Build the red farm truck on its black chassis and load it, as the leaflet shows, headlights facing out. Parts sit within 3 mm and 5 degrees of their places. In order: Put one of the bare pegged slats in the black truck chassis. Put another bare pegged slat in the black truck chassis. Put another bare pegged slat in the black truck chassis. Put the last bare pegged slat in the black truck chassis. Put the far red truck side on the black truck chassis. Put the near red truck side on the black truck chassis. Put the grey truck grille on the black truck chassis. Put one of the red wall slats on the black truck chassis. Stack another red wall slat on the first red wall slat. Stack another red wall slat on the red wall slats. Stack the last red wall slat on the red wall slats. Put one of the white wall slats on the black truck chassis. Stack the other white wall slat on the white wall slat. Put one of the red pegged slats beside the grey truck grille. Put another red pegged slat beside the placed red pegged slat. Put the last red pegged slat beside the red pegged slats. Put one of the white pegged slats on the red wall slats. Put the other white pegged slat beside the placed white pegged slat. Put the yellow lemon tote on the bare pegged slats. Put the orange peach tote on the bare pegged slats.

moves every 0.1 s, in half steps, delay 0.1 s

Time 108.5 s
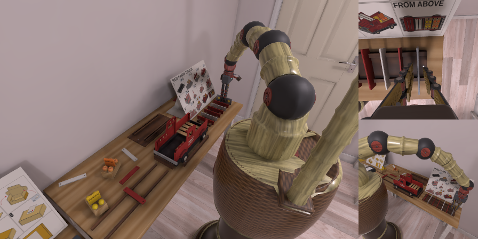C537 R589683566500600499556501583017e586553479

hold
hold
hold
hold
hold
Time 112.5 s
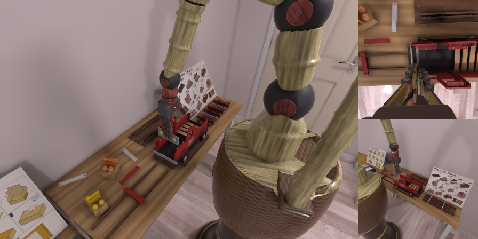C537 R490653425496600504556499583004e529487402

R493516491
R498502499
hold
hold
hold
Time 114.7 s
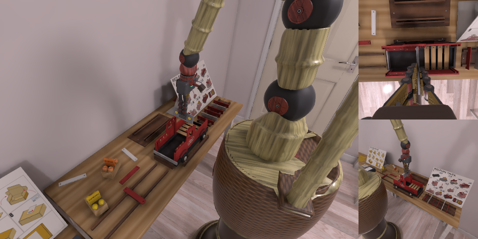C537 R513640458494600503556501583004e550481415

R568524588
R566528588501500496500
R566528588
R566528588
R566528588
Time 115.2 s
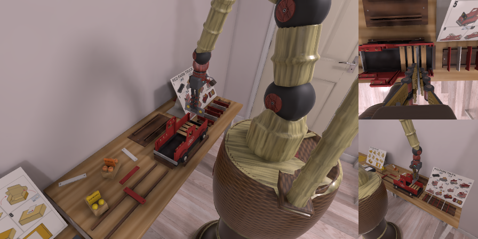C537 R530646481495600502556501583004e556489431

R566528588
R566528588
R566528588
R566528588501500496500
R565528590
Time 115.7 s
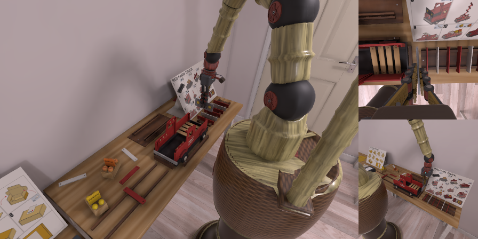C537 R546654504495600502556501583004e564500447

R565530590
R566530588
R566528588
R564528587
R564526587
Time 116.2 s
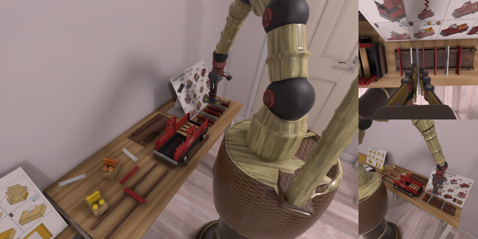C537 R562662527496600501556501583004e573513460

R564528587501502498500
R566526588
R566528588
R564528587
R563526584
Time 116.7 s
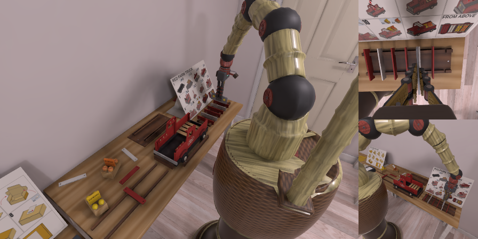C537 R578669550497600500557502582004e582532472

R559526579503500497500
R545526559
R528528535
R514516514
R504504501
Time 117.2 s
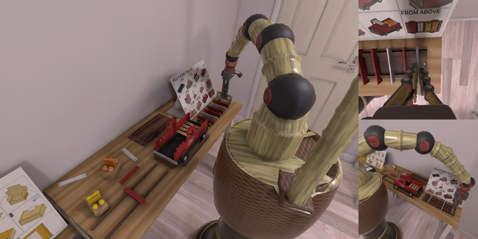C537 R590677566498600501557500582004e587548478

Re502508513
hold
hold
hold
hold
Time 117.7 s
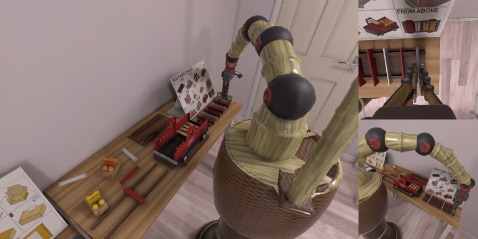C537 R590677566498600501557500582004e587548478

hold
R502492494
hold
hold
hold
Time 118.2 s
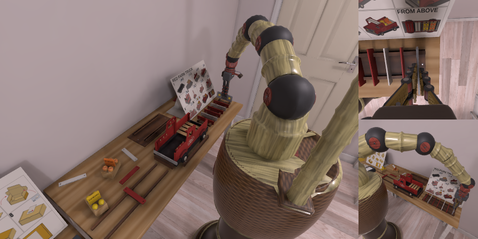C537 R590677566498600502557500582004e587547478

hold
R499496496
R499502496
R501510496
R501518496
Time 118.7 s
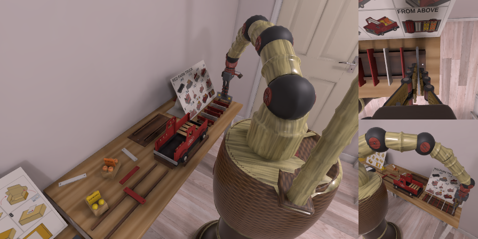C537 R590678566498600501557500582004e587548478

R501518498500500500500
R501516498
R501516498
R501512496
R501504496
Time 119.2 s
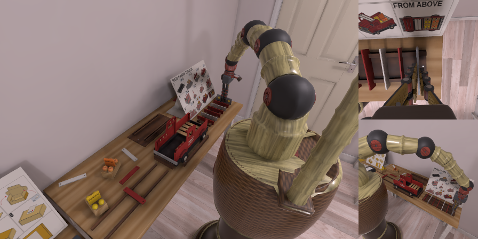C537 R590683566499600501557500582004e587552479

hold
hold
R501502496500500500516
hold
hold
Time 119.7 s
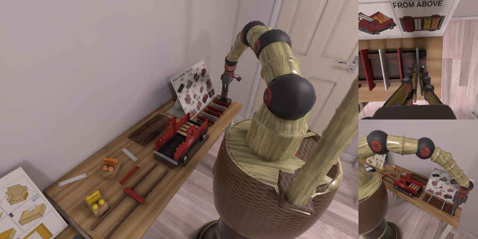C537 R589683566499600501557500582004e587553479

hold
hold
hold
hold
hold
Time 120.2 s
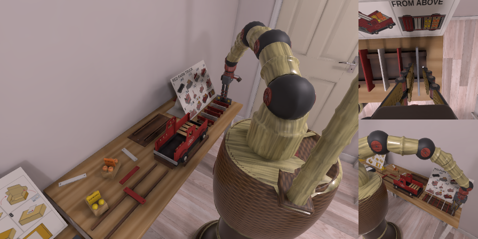C537 R590684566499600501557500582022e587553479

hold
hold
R501484496
R501472496
R501466496
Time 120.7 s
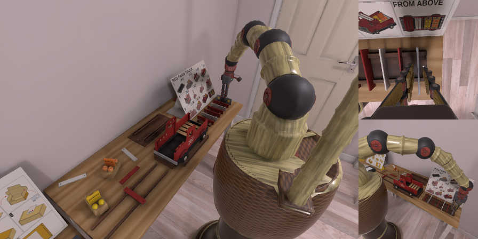C537 R590682566499600501557500582022e587551479

R501470496
R501480496
hold
hold
hold
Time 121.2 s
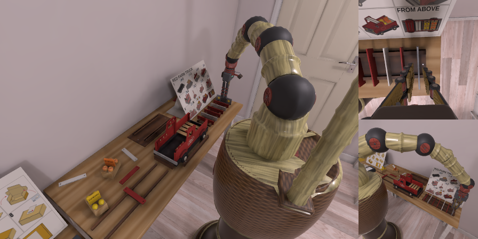C537 R590678566499600501557500582022e587548478

hold
R501504498500500500508
R501514498
R499522497499498497500
R499520497
R499510496
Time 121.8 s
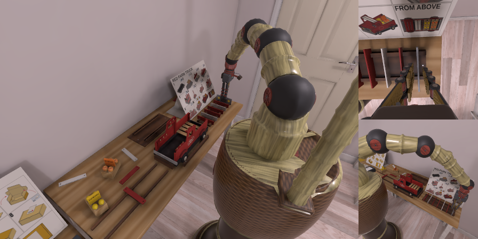C537 R589682566500600500556500583022e586552479

R501500496500502500500
hold
hold
hold
hold
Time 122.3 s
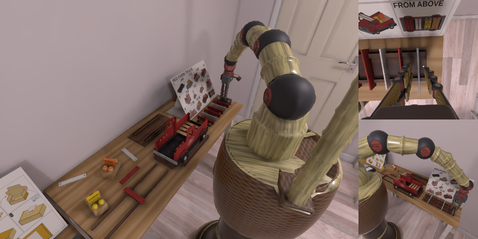C537 R589683566500600500557500582030e586553479

hold
R501496496500500500470
hold
hold
hold
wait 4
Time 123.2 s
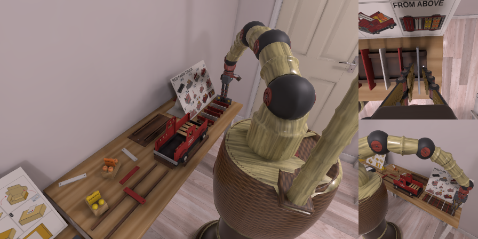C537 R589683566500600500557500582012e586553479

hold
hold
hold
hold
R501484496
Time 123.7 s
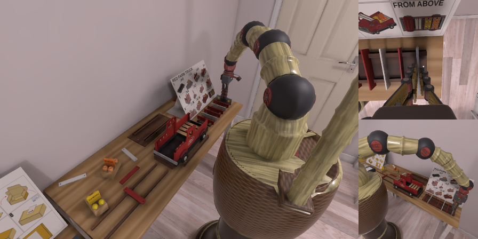C537 R589683566500600500557500582004e586553479

R501462496
R490444481
R471444456
R452452427
R440458412499498502500
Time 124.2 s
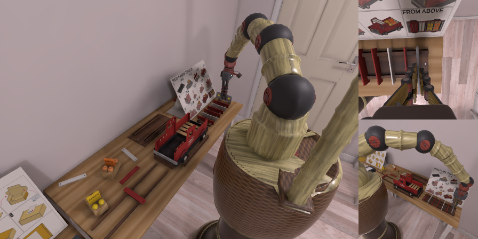C537 R584673559500600501557499582004e583538475

R434462406
R435464404499500502500
R435466402
R435464402499500502500
R435464404
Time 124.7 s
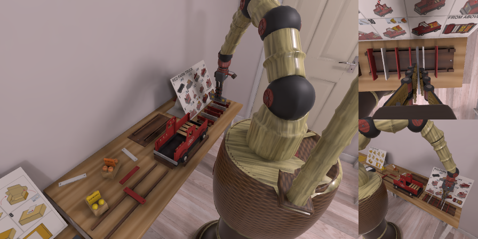C537 R569665537499600502556499583004e574517463

R435464404
R435466404499500504500
R435466404
R435464404
R433464403
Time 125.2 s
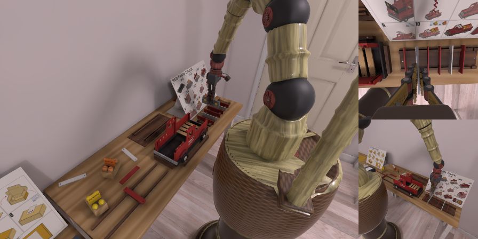C537 R552657513498600503556499583004e565501449

R433464403
R433464403499500502500
R435464404
R435464404
R435466404499500504500
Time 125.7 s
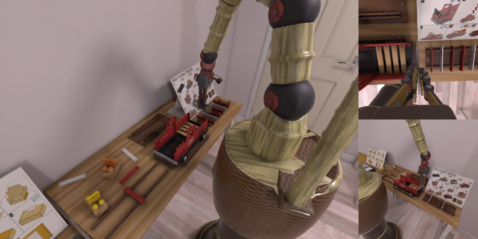C537 R536649489498600503556499583004e557490433

R432464405
R433464403
R433464403
R433468403
R433474403499498504500
